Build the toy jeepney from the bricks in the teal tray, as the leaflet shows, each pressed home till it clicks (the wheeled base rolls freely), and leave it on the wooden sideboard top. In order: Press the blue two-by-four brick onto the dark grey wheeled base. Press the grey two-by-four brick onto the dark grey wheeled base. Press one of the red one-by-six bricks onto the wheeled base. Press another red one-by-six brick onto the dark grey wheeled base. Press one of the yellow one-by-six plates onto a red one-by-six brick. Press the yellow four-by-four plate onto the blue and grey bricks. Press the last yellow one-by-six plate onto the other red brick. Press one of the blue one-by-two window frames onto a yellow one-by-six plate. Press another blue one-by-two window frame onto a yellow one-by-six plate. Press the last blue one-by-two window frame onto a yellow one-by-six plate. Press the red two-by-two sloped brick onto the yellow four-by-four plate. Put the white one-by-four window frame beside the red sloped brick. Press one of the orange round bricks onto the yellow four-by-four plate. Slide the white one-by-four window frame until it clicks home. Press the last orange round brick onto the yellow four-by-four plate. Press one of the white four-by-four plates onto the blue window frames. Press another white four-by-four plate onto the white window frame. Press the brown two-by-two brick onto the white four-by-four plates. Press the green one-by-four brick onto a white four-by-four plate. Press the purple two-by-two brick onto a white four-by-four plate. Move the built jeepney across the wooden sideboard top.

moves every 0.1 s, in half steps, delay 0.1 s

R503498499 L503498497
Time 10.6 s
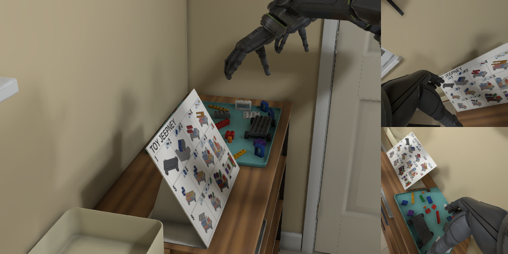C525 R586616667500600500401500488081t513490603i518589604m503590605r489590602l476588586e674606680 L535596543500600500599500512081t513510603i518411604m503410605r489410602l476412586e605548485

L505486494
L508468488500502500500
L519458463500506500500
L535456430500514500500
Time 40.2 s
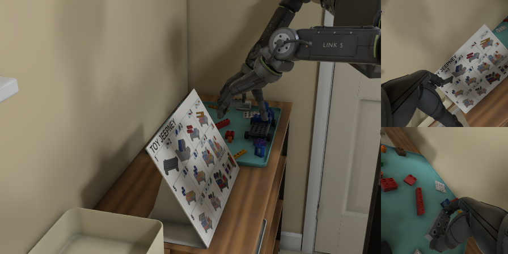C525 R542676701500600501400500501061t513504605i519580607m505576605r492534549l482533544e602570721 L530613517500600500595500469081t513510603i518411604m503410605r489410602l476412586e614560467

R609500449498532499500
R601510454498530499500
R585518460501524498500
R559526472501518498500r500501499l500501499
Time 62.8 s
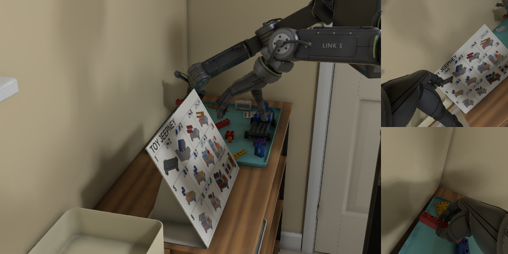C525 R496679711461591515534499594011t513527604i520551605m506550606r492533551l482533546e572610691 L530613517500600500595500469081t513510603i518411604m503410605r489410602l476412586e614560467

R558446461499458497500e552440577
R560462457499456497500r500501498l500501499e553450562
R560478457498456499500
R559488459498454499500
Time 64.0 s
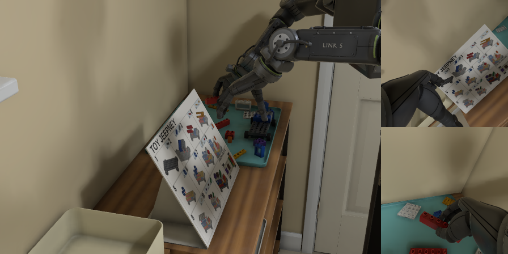C525 R525668688463591483455499589011t513527604i520551605m506550606r491535547l482535543e597588717 L530613517500600500595500469081t513510603i518411604m503410605r489410602l476412586e614560467

R557500458498456499500
R556500460498456499500
R554500459500456500500
R554500459500456500500
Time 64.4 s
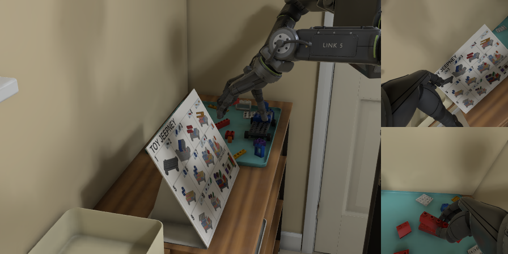C525 R535669680470592473433499574011t513527604i520551605m506550606r491535547l482535543e601583719 L530613517500600500595500469081t513510603i518411604m503410605r489410602l476412586e614560467

R555504457500456500500
R557508458498454499500
R557514458498454499500
R554522459498456499500
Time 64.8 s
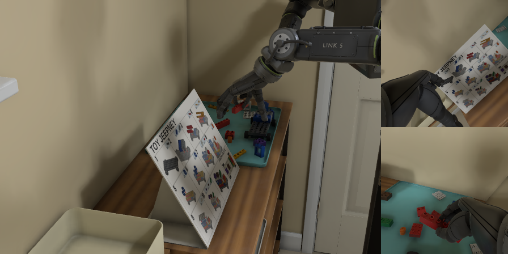C525 R545670672478592466415499553011t513527604i520551605m506550606r491535547l482535543e604579721 L530613517500600500595500469081t513510603i518411604m503410605r489410602l476412586e614560467

R548536463500460500500
R541550468500466500500
R529552480500478500500
R516546490499488497500
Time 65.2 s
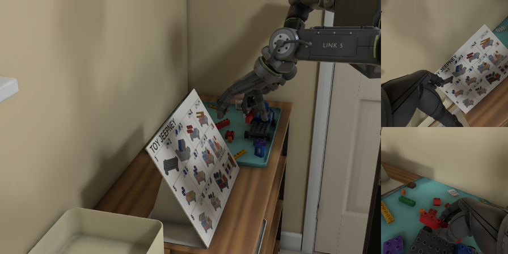C525 R553677666487592462405499531011t513527604i520551605m506550606r491535547l482535543e604581720 L530613517500600500595500469081t513510603i518411604m503410605r489410602l476412586e614560467

R508530497
R503512499500498500500
hold
Rt499509497r500501500
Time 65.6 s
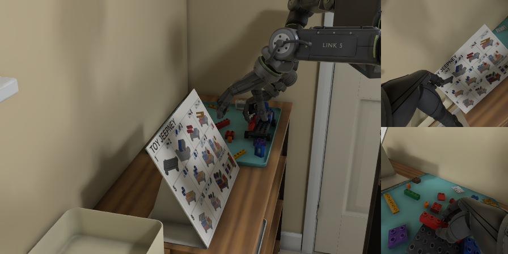C525 R554682665489592461404500528011t513527604i520551605m506550606r491535547l482535543e604586719 L530613517500600500595500469081t513510603i518411604m503410605r489410602l476412586e614560467

hold
R502500501
R503502503501500503500
R504502506503498508500
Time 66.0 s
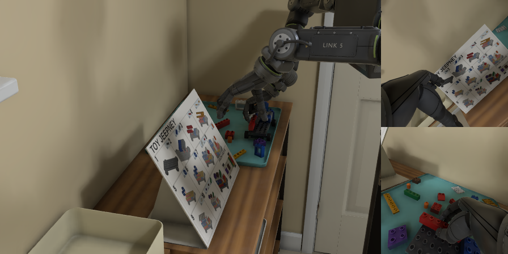C525 R554682665489592461404500528011t512526604i520551605m506550606r491536547l482535543e604586719 L530613517500600500595500469081t513510603i518411604m503410605r489410602l476412586e614560467

R505502509503496508500
R505502509503496508500
R503502508502498505500
R503504503
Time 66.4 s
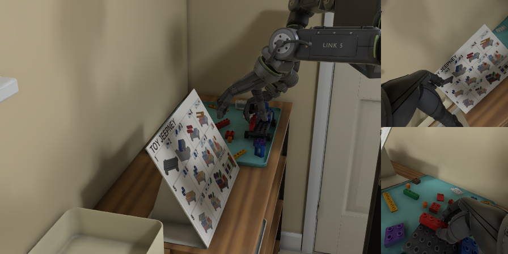C525 R555682666485592463404495526011t512526604i519551605m506550606r491536547l482535543e604586719 L530613517500600500595500469081t513510603i518411604m503410605r489410602l476412586e614560467

R504502502
hold
R502500501
R502502501
R502504501
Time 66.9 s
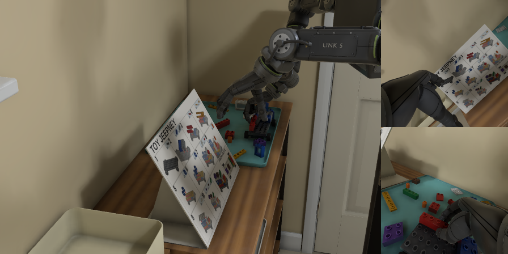C525 R555683667485592463404494526011t512526604i519551605m506550606r491536547l482535543e604586719 L530613517500600500595500469081t513510603i518411604m503410605r489410602l476412586e614560467

R502504501
R502504501
R502504501
hold
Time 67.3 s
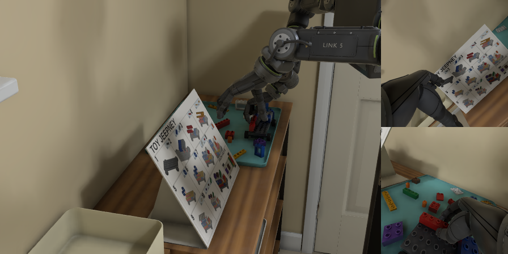C525 R555683667485592463404494526011t512526604i520551605m506550605r491536547l482535543e604587719 L530613517500600500595500469081t513510603i518411604m503410605r489410602l476412586e614560467

hold
R502500501 L502498501
R502496501
R502494501
R501492498
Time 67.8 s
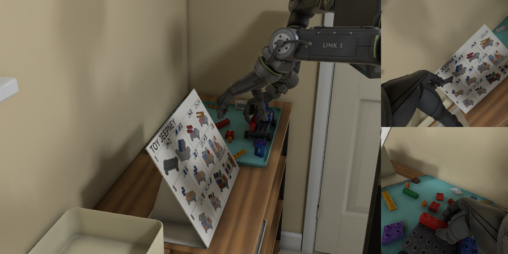C525 R555683667485592463404494526011t512526604i520551605m506550605r491536547l482535543e604587719 L530613517500600500595500469081t513510603i518411604m503410605r489410602l476412586e614560467

R501492498
hold
hold
Rt501510498
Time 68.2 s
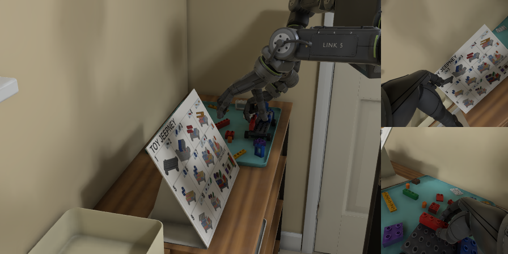C525 R555682667485592463404494526011t512526604i520551605m506550605r491536547l482535543e604586719 L530613517500600500595500469081t513510603i518411604m503410605r489410602l476412586e614560467

hold
hold
R502500501498502499500
R502500501499506497500
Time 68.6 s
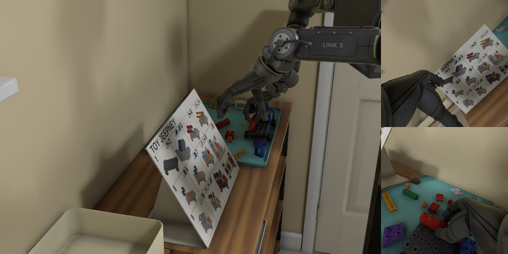C525 R555682667485592463404494526011t513526605i520550605m506550605r491536547l482535543e604586719 L530613517500600500595500469081t513510603i518411604m503410605r489410602l476412586e614560467

R502502501
R502502501
R502502501
R504502502
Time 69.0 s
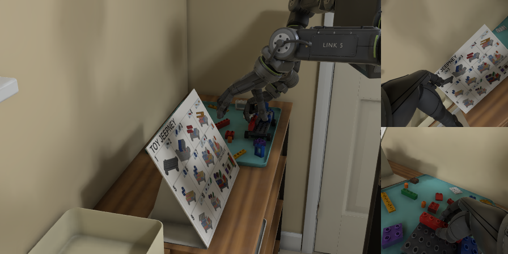C525 R555683667485592463404496528011t513526605i520550605m506550605r491536547l482535543e604586719 L530613517500600500595500469081t513510603i518411604m503410605r489410602l476412586e614560467

R502504501
R502504501
R503504499
R503504499
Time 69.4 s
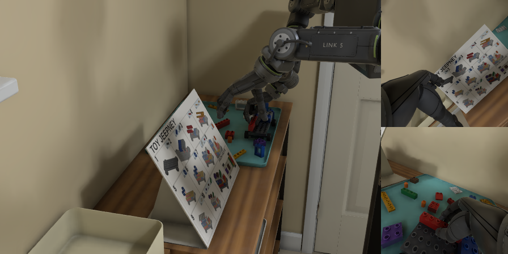C525 R555683667485592463404496528011t513526605i520550605m506550605r491536547l482535543e604587719 L530613517500600500595500469081t513510603i518411604m503410605r489410602l476412586e614560467

R502504501
R502504501
hold
hold
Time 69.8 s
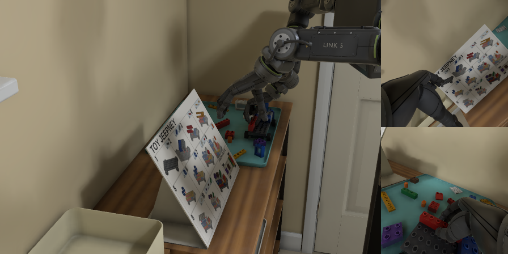C525 R555683667485592463404495528011t513526605i520551605m506550605r491536547l482535543e604587719 L530613517500600500595500469081t513510603i518411604m503410605r489410602l476412586e614560467

R502500501
R502494501
R502492501
R502490501
hold
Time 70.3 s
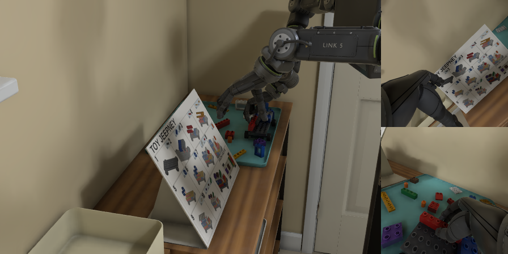C525 R555683667485592463404496528011t513526605i520551605m506550605r491536547l482535543e604586719 L530613517500600500595500469081t513510603i518411604m503410605r489410602l476412586e614560467

R503496499
hold
hold
R500500500499498497500
R500500500499494497500t499511497m499495498
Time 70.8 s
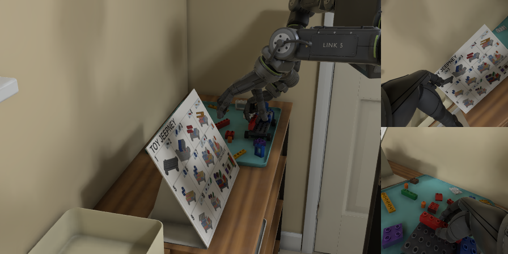C525 R555682667485592463404496528011t513526605i520551605m506550605r491536547l482535543e604586720 L530613517500600500595500469081t513510603i518411604m503410605r489410602l476412586e614560467

R500500500498494495500
R501500498500494496500
R500500500499496497500
R502502501
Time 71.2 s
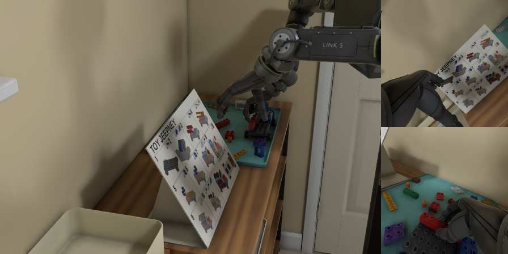C525 R555682667489592462403498525011t512526605i519551605m505550606r491536547l482535543e604585720 L530613517500600500595500469081t513510603i518411604m503410605r489410602l476412586e614560467

hold
hold
R502500501
hold
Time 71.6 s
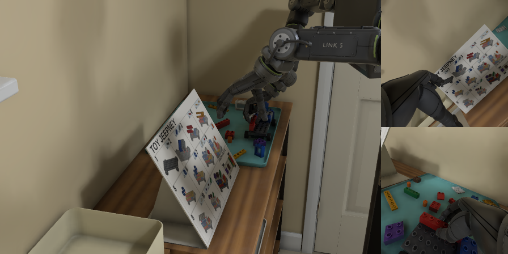C525 R555683667489592462403499525011t512526605i519551605m505550606r491536547l482535543e604585720 L530613517500600500595500469081t513510603i518411604m503410605r489410602l476412586e614560467

R502502501
R503504499
R503506499
hold
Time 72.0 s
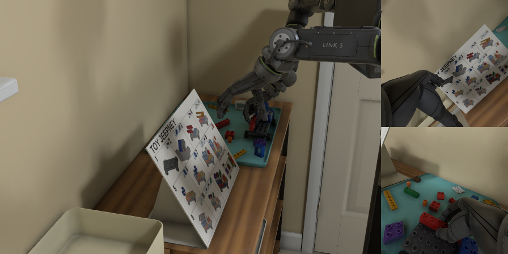C525 R555683667489592462403499524011t512526605i519551605m505550606r491536547l482535543e604586720 L530613517500600500595500469081t513510603i518411604m503410605r489410602l476412586e614560467

R502504501
hold
hold
R502500501
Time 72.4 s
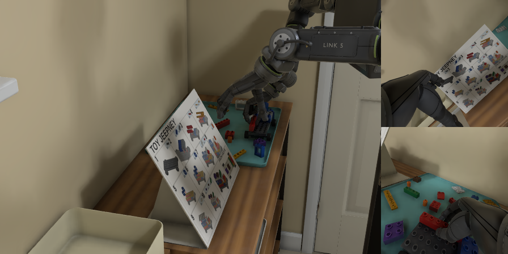C525 R555683667489592462403499524011t512527605i519551605m505550605r491536547l482535543e604586719 L530613517500600500595500469081t513510603i518411604m503410605r489410602l476412586e614560467

R502496501
R502492501
R500490500
hold
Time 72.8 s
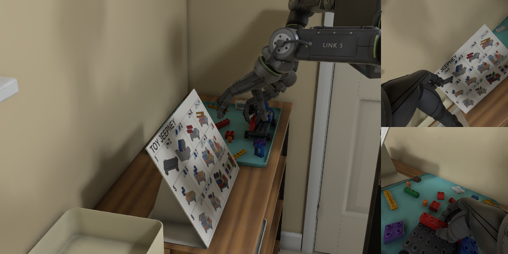C525 R555683667489592462403499525011t512526605i519551605m505550606r491536547l482535543e604585720 L530613517500600500595500469081t513510603i518411604m503410605r489410602l476412586e614560467

R503496499
R503498499
hold
hold
R503500499501502498500t501511497i500496499
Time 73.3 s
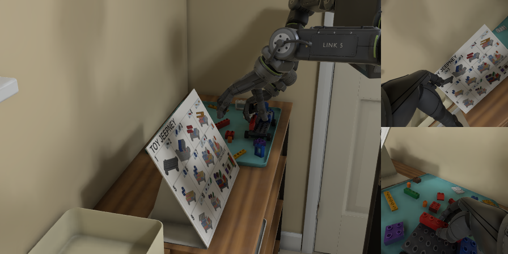C525 R555682667489592462403499525011t512526605i519551605m505550606r491536547l482535543e604585720 L530613517500600500595500469081t513510603i518411604m503410605r489410602l476412586e614560467

R503500499502504496500
R501500498502506496500
hold
R502500501501504498500
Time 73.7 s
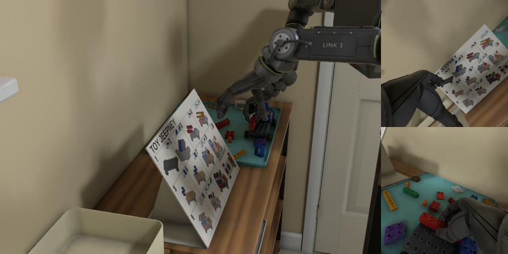C525 R555682667490592463404500527011t512527605i520551605m505550606r491536547l482535543e604585720 L530613517500600500595500469081t513510603i518411604m503410605r489410602l476412586e614560467

R502502501
hold
R502500501
R502500501
R502502501
hold
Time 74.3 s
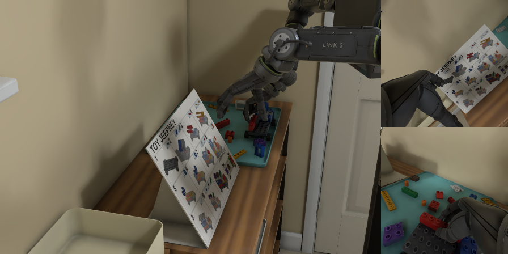C525 R555683667490592463404501528011t512527605i520551605m505550606r491536547l482535543e604585720 L530613517500600500595500469081t513510603i518411604m503410605r489410602l476412586e614560467

R503504499
R503504499
R503504499
hold
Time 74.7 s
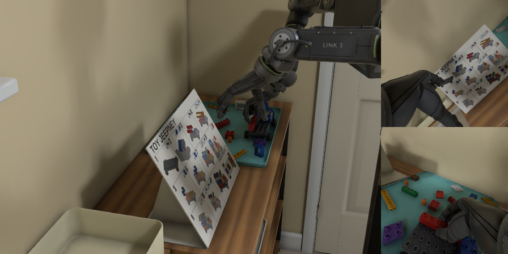C525 R555683667490592463404501528011t512527605i520551605m505551606r491536547l482535543e604586719 L530613517500600500595500469081t513510603i518411604m503410605r489410602l476412586e614560467

R502502501
hold
hold
hold
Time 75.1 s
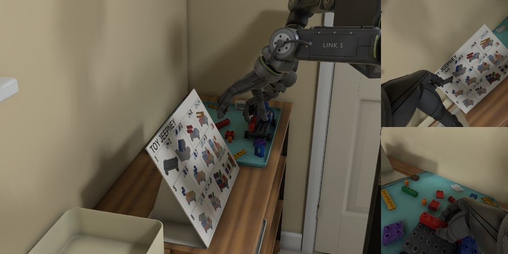C525 R555683667490592463404501528011t512527605i520551605m505551606r491536547l482535543e604586719 L530613517500600500595500469081t513510603i518411604m503410605r489410602l476412586e614560467

hold
hold
R503504499t502520493i498491497m499490496l500499501
Rt504531484i497485493m499484492r500500501
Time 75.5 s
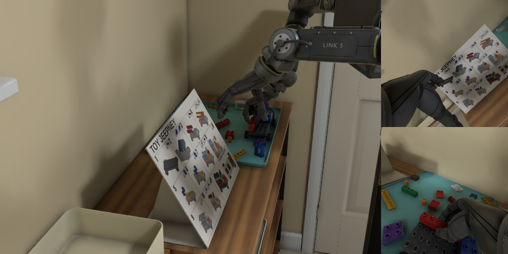C525 R555683667490592463404501528011t512527605i520551605m505550606r491536547l482535543e604586719 L530613517500600500595500469081t513510603i518411604m503410605r489410602l476412586e614560467

R502508501t505536479i497482491m499481490
R502512501t505536480i497481491m499480490r500500499
R502514501l500501499
R502516501i494483493
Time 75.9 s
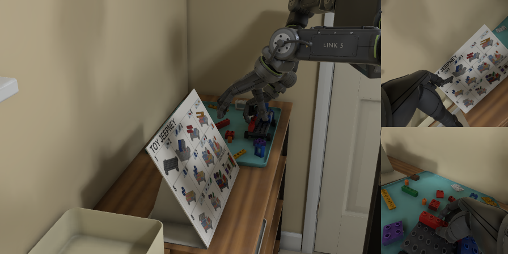C525 R555684667490592463404501528009t514528604i523550605m505550605r491536548l481534544e604587719 L530613516500600500595500469081t513510603i518411604m503410605r489410602l476412586e614560467

R502518501i495483492
R502518501
hold
Rt503537479i491485494m498481489
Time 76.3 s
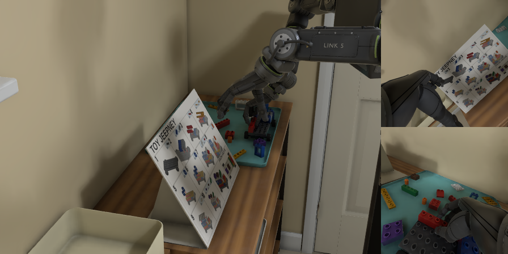C525 R555685667490592463404501528009t516527604i526549604m506549606r491536547l481535543e604588719 L530613516500600500595500469081t513510603i518411604m503410605r489410602l476412586e614560467

R504514502
R504514502500500500500
Ri496482492
hold
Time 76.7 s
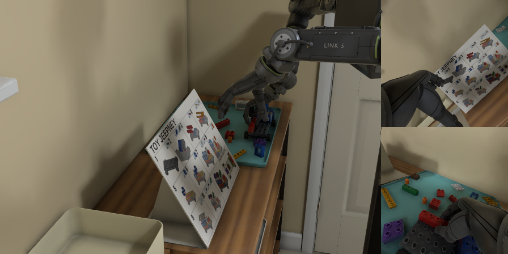C525 R555685667490592462404500528009t516529604i518551605m507550606r491536547l481535543e604588719 L531613516500600500595500469081t513510603i518411604m503410605r489410602l476412586e614560467

hold
hold
hold
R501504503t501528486i503485494m499484492
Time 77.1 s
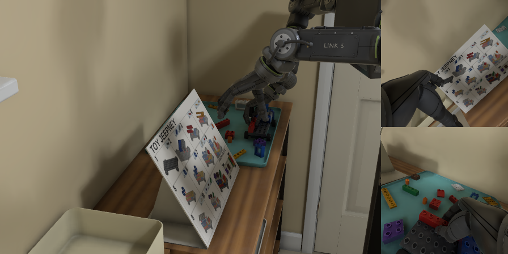C525 R555685667490592462404500527009t516529604i514550605m506550605r491536547l481535543e604588719 L530613516500600500595500469081t513510603i518411604m503410605r489410602l476412586e614560467

R501496503t500510497i501495499m499494498
R502494501t500499500i498500500m499500500
R502488501t499499500i496501500m498501500
R502476501t500499500i498502500m500502500
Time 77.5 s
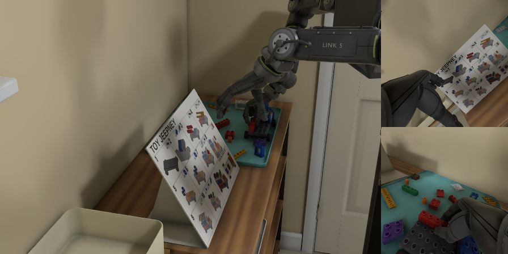C525 R555685667490592462404501528013t516526604i515551605m506551606r491536547l481535543e604587719 L530613517500600500595500469081t513510603i518411604m503410605r489410602l476412586e614560467

R499462502502502501500t500499499i499503499m500502499
R481448509507510499500t499496499i500505499m500505499r500500501l500500501
R459444521515520496500t498496500i501505500r500499503l500499502
R442454530521528492500i502503501r500498504l501498505
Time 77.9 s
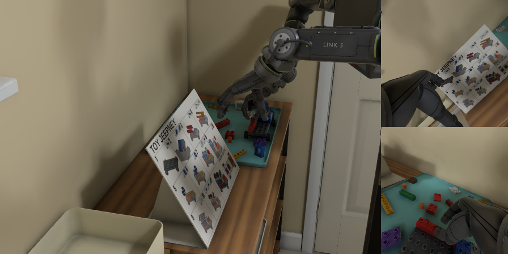C525 R553678668489593465405500531019t515523604i515555605m505556605r491536547l481535543e604583720 L530612517500600500595500469081t513510603i518411604m503410605r489410602l476412586e614560467

R433472535525530489500t498499501i503501501r500500504l501499503
R431488534526532488500r500500503l501499504
R429496535526532488500t499500500i503500500l501499503e462538482
R429506535526534486500r500500502e453544478
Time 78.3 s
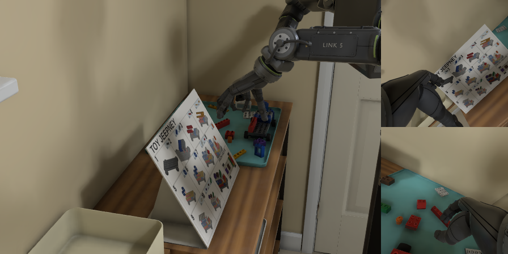C525 R541673675490598481413501549023t513521605i518557606m505557605r491535552l482533548e602583720 L530613517500600500595500469081t513510603i518411604m503410605r489410602l476412586e614560467

R429518535525532485500
R437538530522528486500r500500502
R449554525517524488500
R468558516512516492500
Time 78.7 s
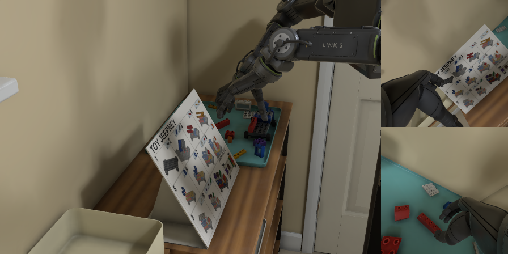C525 R529678682498600496423501564023t513521604i520557605m505557605r492535554l482533550e594591715 L530613517500600500595500469081t513510603i518411604m503410605r489410602l476412586e614560467

R485550508r500499501
R497530503504504500500
hold
R502502501
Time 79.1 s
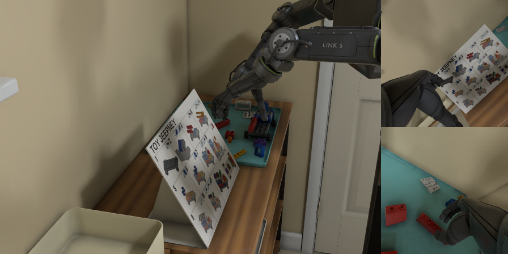C525 R526686683501600500427500568023t513521604i520557605m505557605r492534555l482533550e589599711 L530613517500600500595500469081t513510603i518411604m503410605r489410602l476412586e614560467

hold
hold
R502512501
R504524502499500502500
R504532502
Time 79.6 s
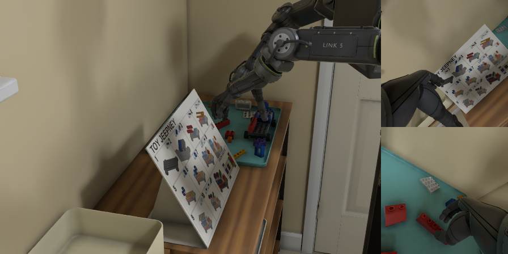C525 R526686683500600500427500569023t513521604i520557605m505557605r492534555l482533550e589599710 L530613517500600500595500469081t513510603i518411604m503410605r489410602l476412586e614560467

R504528502
R503516499
R503506499
hold
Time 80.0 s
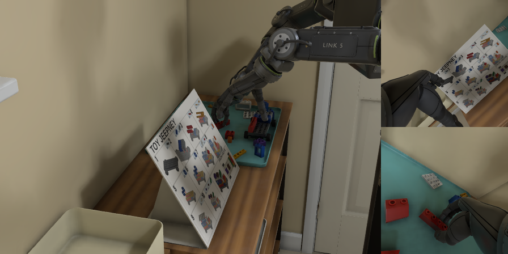C525 R526691684500600500427500569023t513521604i520557605m505557605r492534555l482533550e589602709 L530613517500600500595500469081t513510603i518411604m503410605r489410602l476412586e614560467

hold
Rt500503500i500497500m500498500
Rt500505500i500494500m500495500
hold
Rt500504500i500494500m500495500
